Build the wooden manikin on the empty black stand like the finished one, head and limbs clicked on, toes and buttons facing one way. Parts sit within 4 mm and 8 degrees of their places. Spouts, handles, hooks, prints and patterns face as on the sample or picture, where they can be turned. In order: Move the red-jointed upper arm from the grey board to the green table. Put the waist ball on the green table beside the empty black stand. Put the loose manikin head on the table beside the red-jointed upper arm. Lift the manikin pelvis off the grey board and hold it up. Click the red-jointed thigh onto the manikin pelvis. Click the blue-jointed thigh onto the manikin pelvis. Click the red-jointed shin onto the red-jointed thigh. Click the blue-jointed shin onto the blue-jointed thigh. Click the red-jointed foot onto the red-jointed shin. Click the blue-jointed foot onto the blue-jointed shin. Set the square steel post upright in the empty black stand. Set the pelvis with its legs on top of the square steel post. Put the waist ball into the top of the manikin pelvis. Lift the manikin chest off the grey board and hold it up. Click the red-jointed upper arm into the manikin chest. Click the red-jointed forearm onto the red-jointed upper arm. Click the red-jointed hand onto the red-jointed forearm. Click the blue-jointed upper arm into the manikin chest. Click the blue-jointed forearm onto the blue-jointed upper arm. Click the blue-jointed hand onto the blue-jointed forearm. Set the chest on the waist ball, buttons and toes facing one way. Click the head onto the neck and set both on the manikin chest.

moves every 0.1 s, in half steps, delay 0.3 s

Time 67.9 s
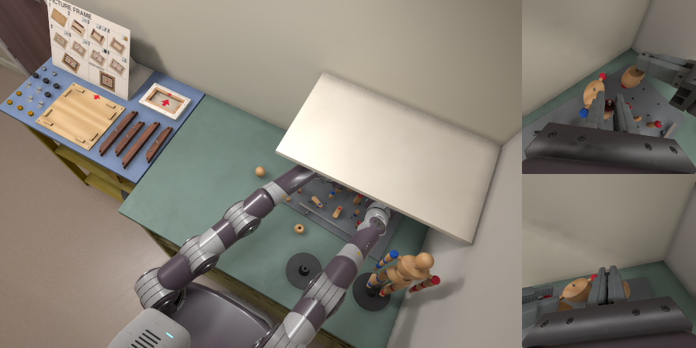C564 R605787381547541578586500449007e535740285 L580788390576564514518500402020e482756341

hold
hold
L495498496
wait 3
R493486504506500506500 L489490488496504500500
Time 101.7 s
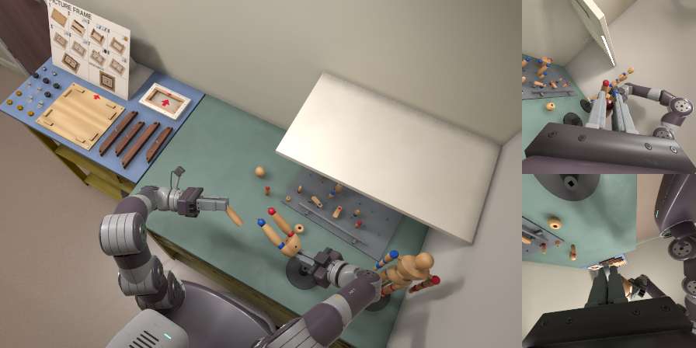C564 R522768318433557547437489423007e513700255 L472746350599489489485435425016e418701312

hold
hold
R502500499 L502500499
R503500498
L502500499
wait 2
L514486508
L531474517
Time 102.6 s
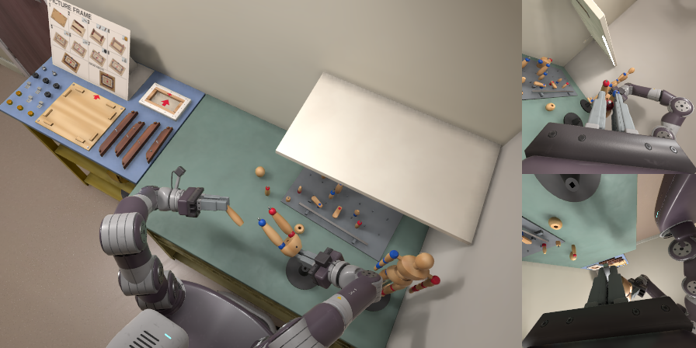C564 R522768318433557547437489423007e513701256 L472747350599489489485435425016e418701313

L544466525501500502500
L549460529
L549458529
L546458529
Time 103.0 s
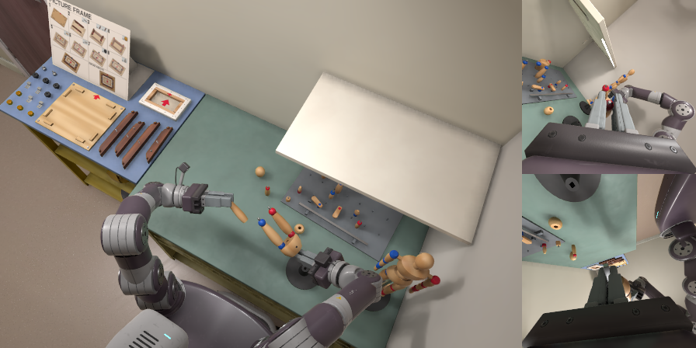C564 R522768318433557547437489423007e513701256 L476744352599489489484435425016e419701312

L540466525
L531474517
L519488505
L511500496
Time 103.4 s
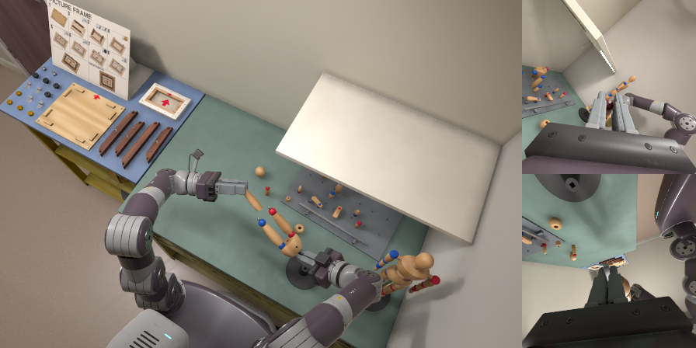C564 R522768318433557547437489423007e513701255 L487735359599490489485435425016e422700311

L510506490
L511508487501500502500
L509508488
L507506489
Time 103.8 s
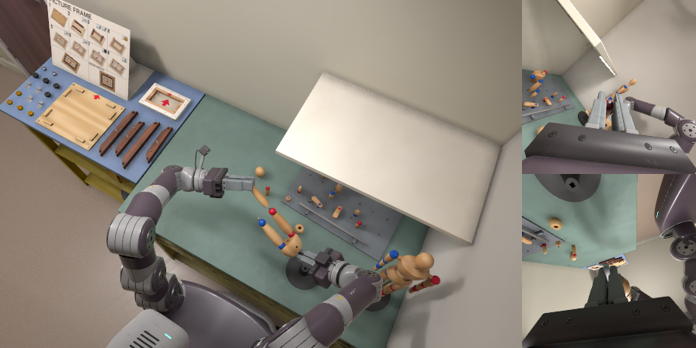C564 R522768318433557547437489423007e513701256 L491734360599489489485435425016e423700311

hold
hold
hold
L500498496
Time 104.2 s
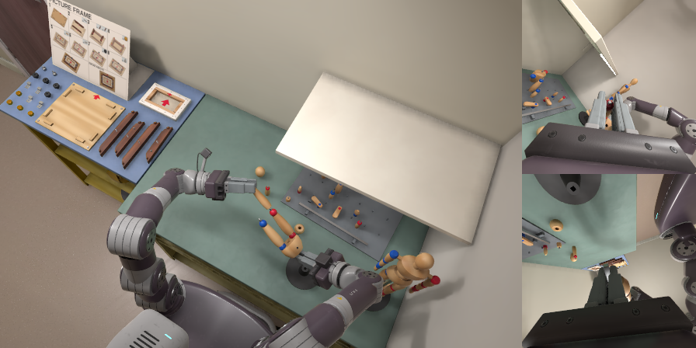C564 R523769317433558547437488424007e513701255 L492735358599489490486436425016e423700311

L496494500
L495492503
L494492501
L497496499
L501502495
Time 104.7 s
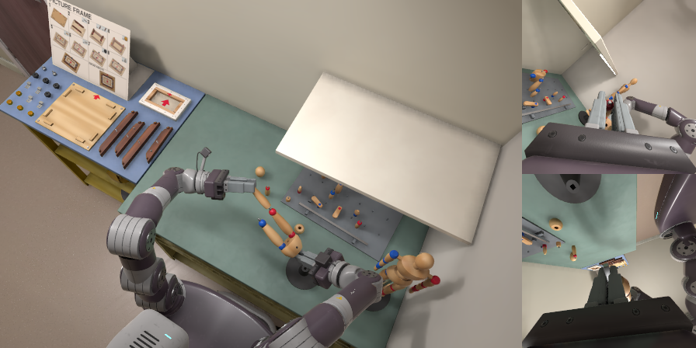C564 R522768318433557547437489423007e513701256 L491734359599490490486436425016e423700311

L507504492
L507506489
L507506489
L507504489
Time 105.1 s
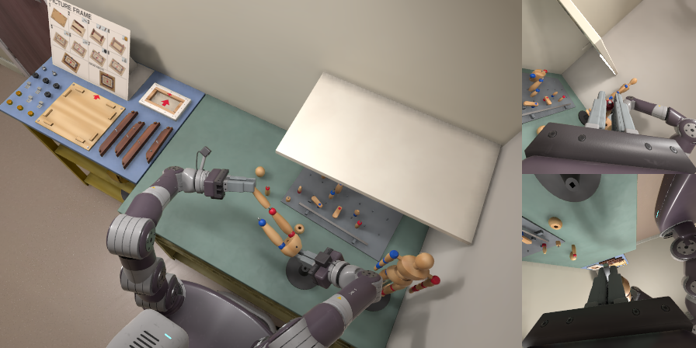C564 R522768318433557547437489423007e513701256 L491734359599490489485436425016e423700311

hold
L507504492
hold
hold
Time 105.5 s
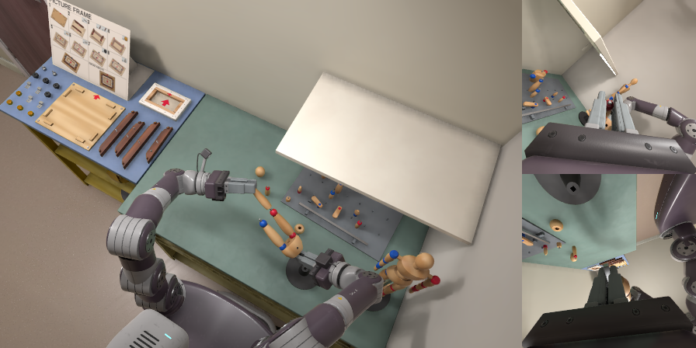C564 R523769317433558547437488424007e513701255 L492735358599489490486436424016e423700310

L499498498
L495494503
L494494506
L496496505
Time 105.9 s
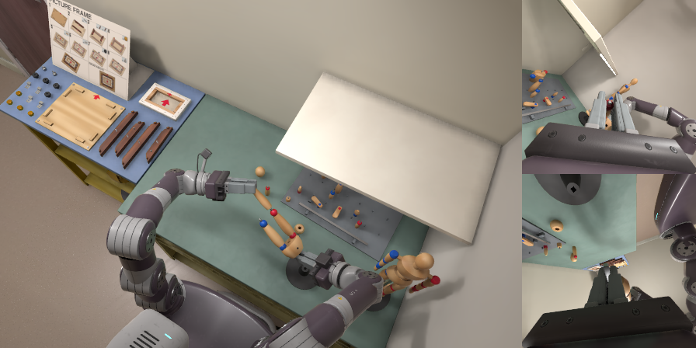C564 R523769317433558547437488424007e513701255 L492735358599489490486436425016e423700310

L498498501
R499498498 L502500496
L507504492
L507506489
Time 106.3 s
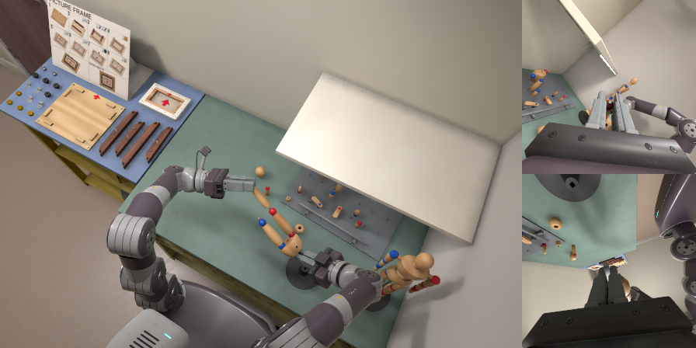C564 R522768318433557547437489423007e513701256 L491734359599490489485436425016e423700311

L507506489
L508504491
L507504492
hold
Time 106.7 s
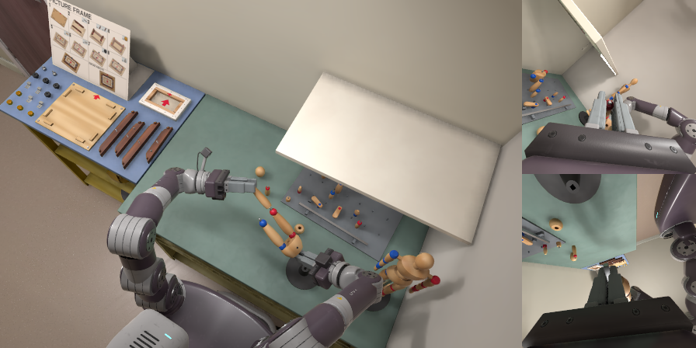C564 R523769317433557547437488424007e513701255 L492735359599490490486436425016e424700311

hold
hold
L500498496
L496494500
L495492503
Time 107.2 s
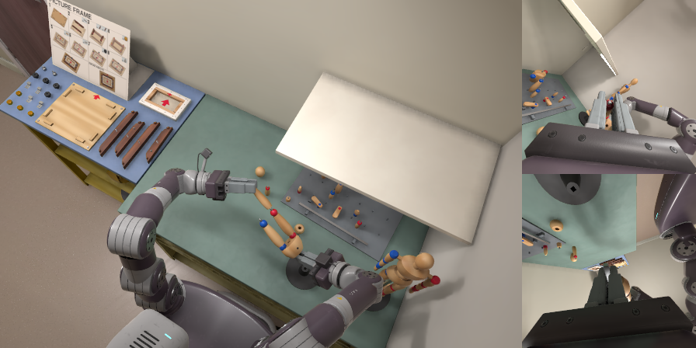C564 R523769317433558547437488424007e513701255 L492735359599489490486436425016e424700311

L494492501
L497496499
L501500495
L507504492
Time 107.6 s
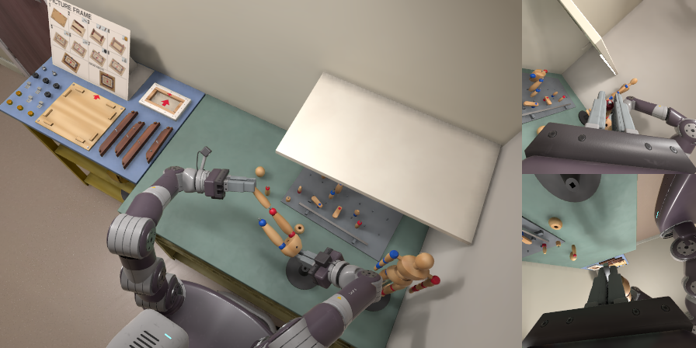C564 R522768318433557547437489423007e513701255 L491734359599490489485436425016e423700311

L508504491
L507506489
L507504489
L507504492
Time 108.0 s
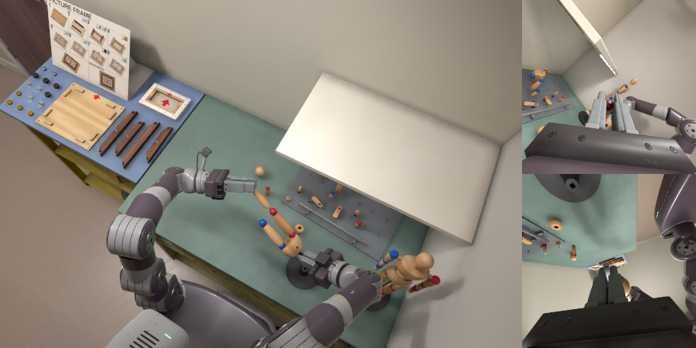C564 R523769317433557547437489424007e513701255 L492734359599490490486436425016e423700310

hold
hold
hold
L500498496
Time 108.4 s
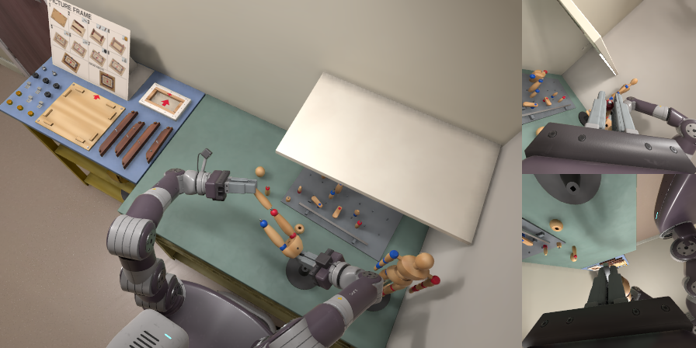C564 R523769317433558547437488424007e513701255 L492735358599489490486436425016e424700310

L494494501
L492492502
L494492501
L498496497
L503500494
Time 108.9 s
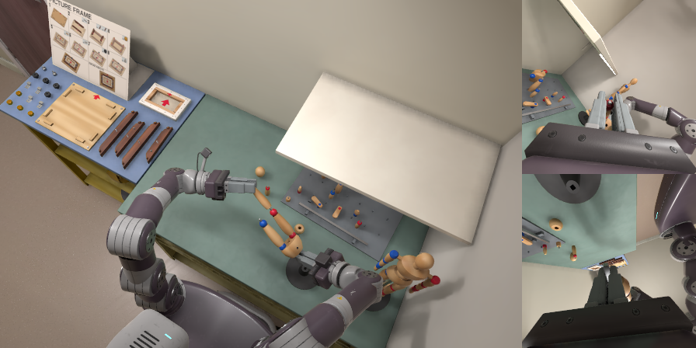C564 R522768318433557547437489423007e513701256 L492734358599490490486436425016e423700310

L507504492
L508506491
L507506489
L507506489
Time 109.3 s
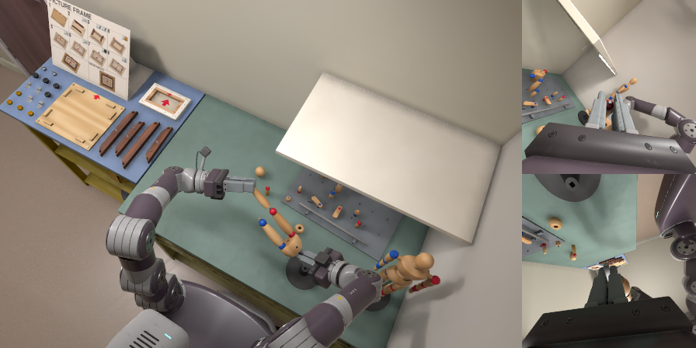C564 R522768318433557547437489423007e513701256 L491734358599490489485436425016e423700310

hold
hold
hold
L498498501
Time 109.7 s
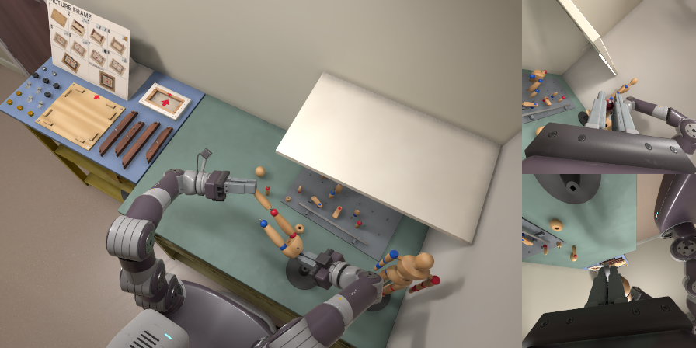C564 R523769317433557547437488424007e513701255 L492734358599489490486436424016e423700310

L492492509
L487488514
L486488512
L492492507
L494498501
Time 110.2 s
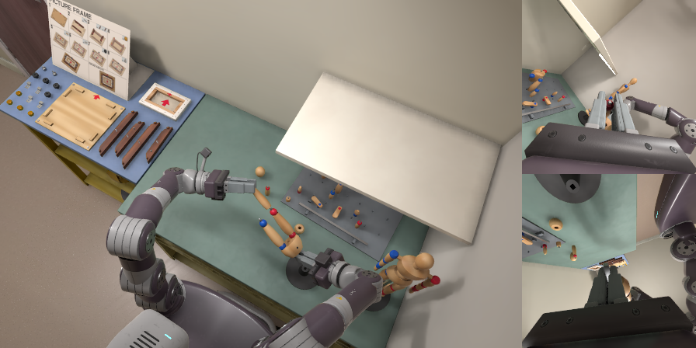C564 R522768318433557547437489423007e513701255 L491734359599490489485436425016e423700310

L487508494
L474516487
L464524481
L459528480
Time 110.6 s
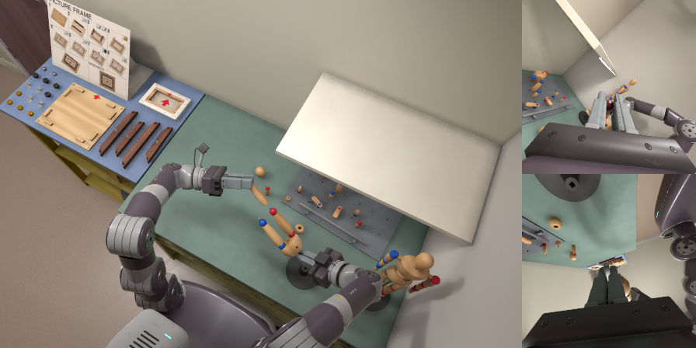C564 R522768318433557547437489423007e513701256 L489733360599490489485436425016e423700311

L456530479
L458530478
L458530478
L459528480
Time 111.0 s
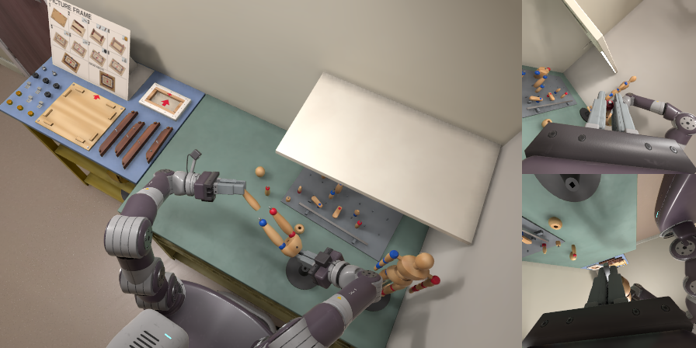C564 R522768318433557547437489423007e513701256 L483737358599490490486436425016e421700311

L465524483
L474518487499502498500
L486510492
hold
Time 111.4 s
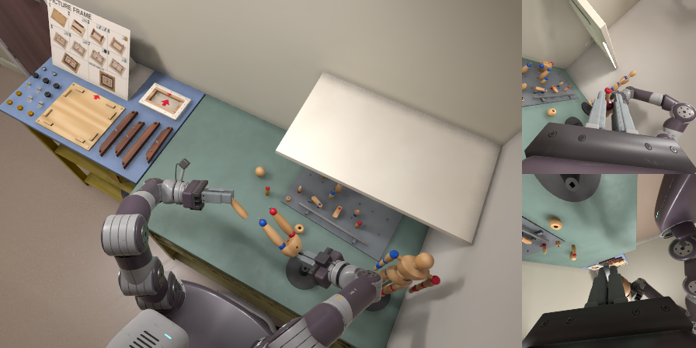C564 R522768318433557547437489423007e513701256 L473744353599490490486436425016e419701313

hold
hold
hold
hold
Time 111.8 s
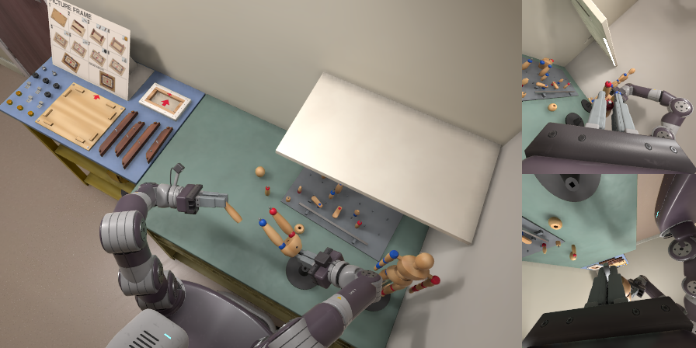C564 R522768318433557547437489423007e513701256 L471746352599489489485435425016e418701314

hold
L516486504
L535472512501500502500
L548462519
L554458522
L557456523501498502500
L556456521
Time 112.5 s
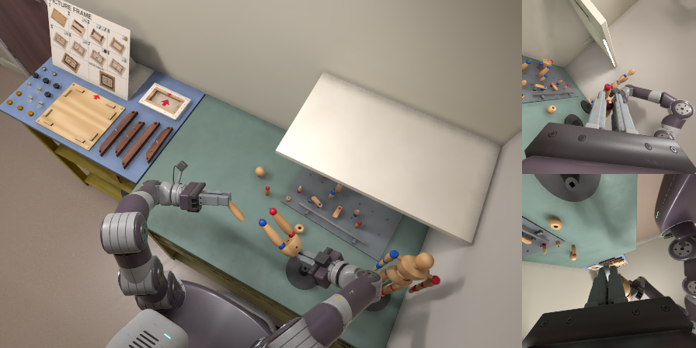C564 R522768318433557547437489423007e513701255 L476743354599490489485436425016e420701312

L544462516
L532472512502500499500
L521486504
L513500495
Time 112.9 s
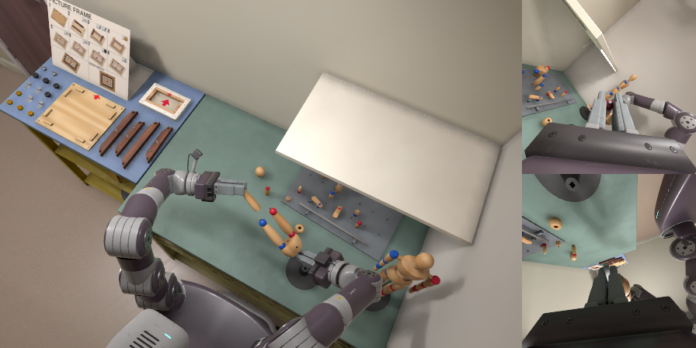C564 R522768318433557547437489423007e513701255 L486736358599491488486436425016e422700310

L510508490
L511510487
L509508488
L507506489
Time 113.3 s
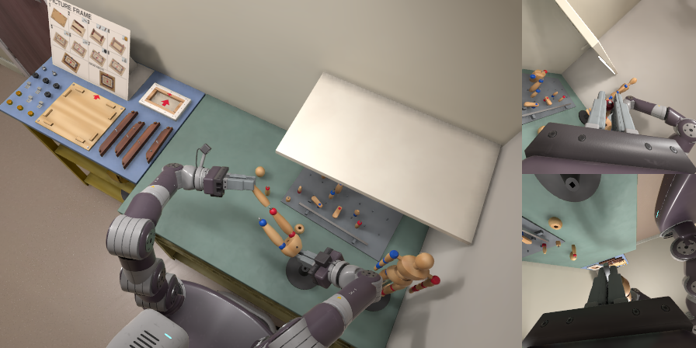C564 R522768318433557547437489423007e513701255 L491733359599491488485436424016e423700310

hold
hold
L501498497
L496494500
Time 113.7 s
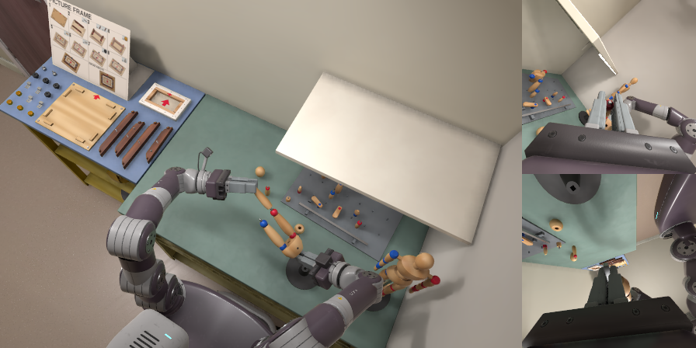C564 R523769317433557547437488424007e513701255 L493734358599491489486436424016e423700310

L494492501
L494494501
L499496498
L503500494
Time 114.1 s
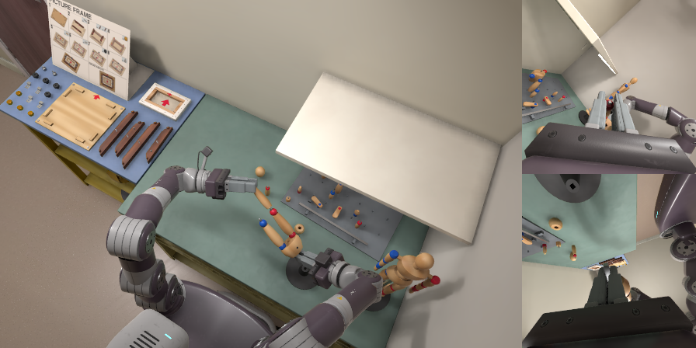C564 R522768318433557547437489423007e513701255 L492733358599491489486436424016e423700310

L507504492
L507506492
L505504493
L503502494
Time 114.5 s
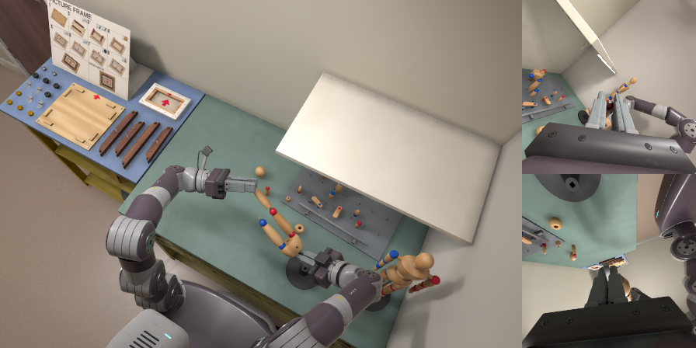C564 R522768318433557547437489423007e513701256 L492733358599491488485436424016e423700310

hold
hold
hold
R496496500 L502500496
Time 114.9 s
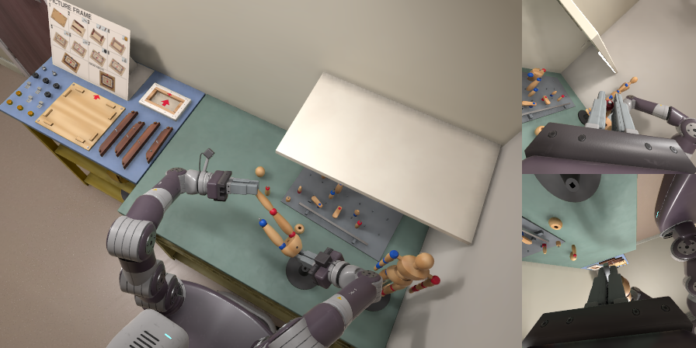C564 R522768318433557547437489423007e513701256 L494734357599491489485436424016e424700309

R495496503503498501500 L504502495501500502500
R493494504 L508502493
R493494504504498502500 L509502492
R490492503 L509504492
R491492505504496502500 L509504492
R491492505
L507504492499504503500
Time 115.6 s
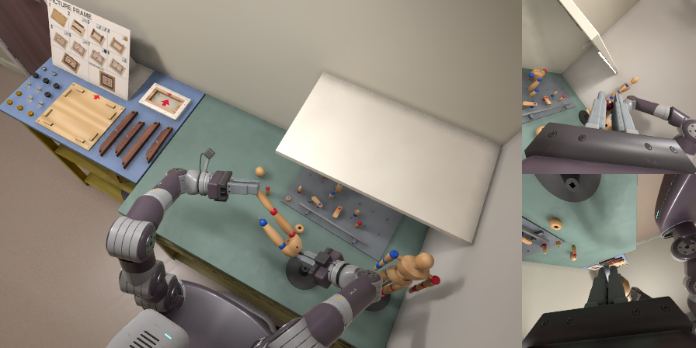C564 R522768318433557547437489423007e513701256 L494734357599491489486436424016e424700309

hold
R491494505504498500500
hold
hold
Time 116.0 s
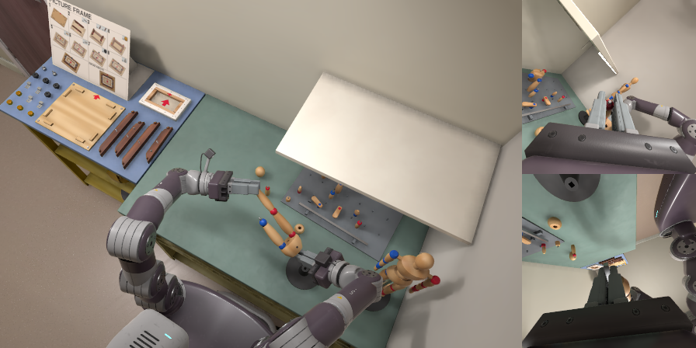C564 R522768318432557547437488423007e513701256 L494734357599491489486436424016e424700309

R495494503503498501500 L506502494
R496494500 L502502496
R497496499501500502500 L499500498500500500500
R499498498500500500500 L497498499
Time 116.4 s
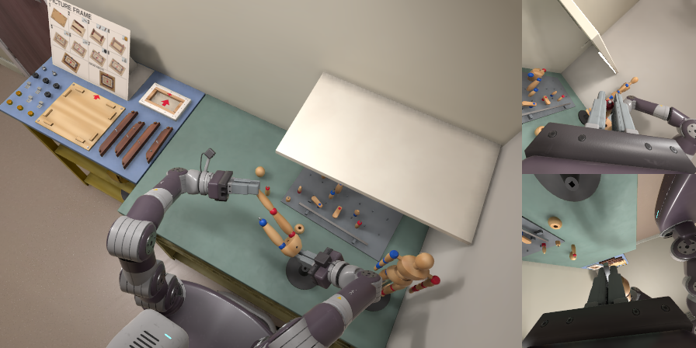C564 R522768318432557547437489423007e513701256 L494734357599491489486436424016e424700309

R501498497500500500500 L497496502
L497494502
R502500496
R501500495500500500500
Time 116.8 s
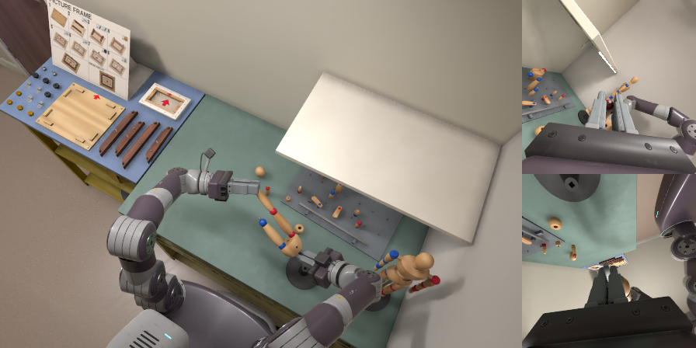C564 R522768318433557547437489423007e513701255 L494734357599491489486436425016e424700310

hold
hold
L495496503502498499519
hold
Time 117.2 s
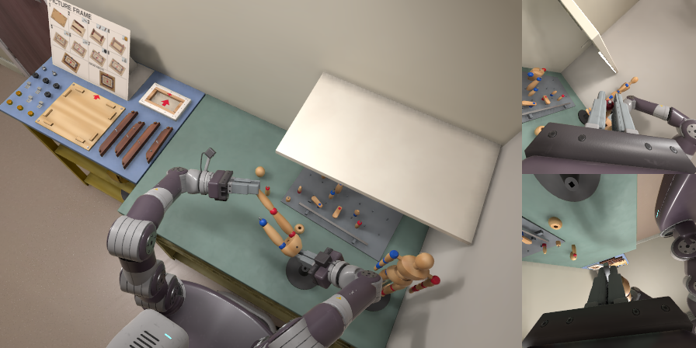C564 R522768318433557547436488424007e513701255 L494734357599492488486436425016e424700309

hold
hold
R502496499 L495498499
R512484497501506502500 L477500500
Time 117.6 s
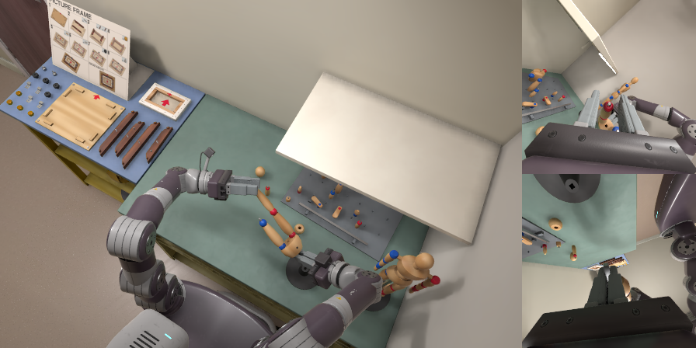C564 R522768318433557547436488424007e513701255 L494734358599491489486436424035e424700309

R529470495501512502500 L460506498498500501500
R549452488503518501500 L458530483494498510500
R561438481503524501500 L469554467491498521500
R564432475500528500500 L501572469490496531500
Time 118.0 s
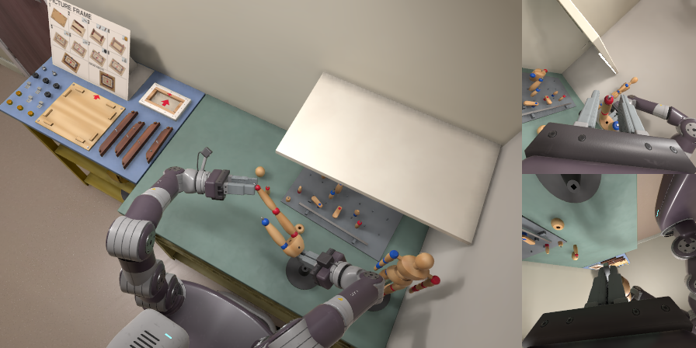C564 R524767317434557549434488426007e513700255 L491734358599492489486436424035e423700309

R561432470500526500500 L530582485492496539500
R555436466500524500500 L548586503496494541500
R544442468500522500500 L553584516501490541500
R530458476500516500500 L553578525504488539500
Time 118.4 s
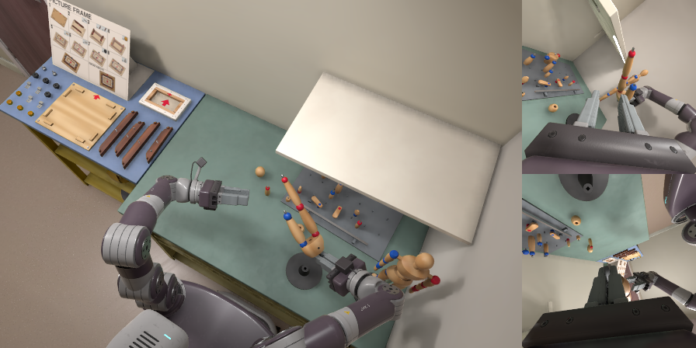C564 R537754313444557560422488438007e511699252 L488746353599507492499430428035e422699306

R516474484500510500500 L554574529509486539500
R507486492 L558568536512486537500
L561562539515484535500
L566554543519482533500
